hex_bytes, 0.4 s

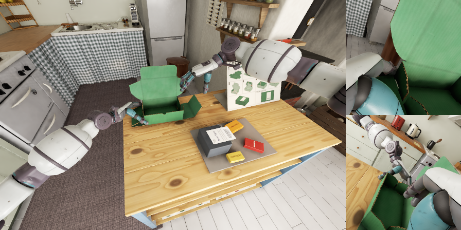R 116 399 594, -22 97 -4, -96 -23 -13, 112, tips 23 -10 153, 29 127 154, 5 118 155. L -169 546 549, 82 56 13, 18 -2 -98, 119, tips 43 33 143, 30 -142 148, 8 -133 151. Base. Head -13 45. Camera 573, 0 71 70, 100 0 0

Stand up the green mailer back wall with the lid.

8008008008008008000008007FA7F18038287E87FC867808800800800800800800000800800800800800800800800800800800800800800
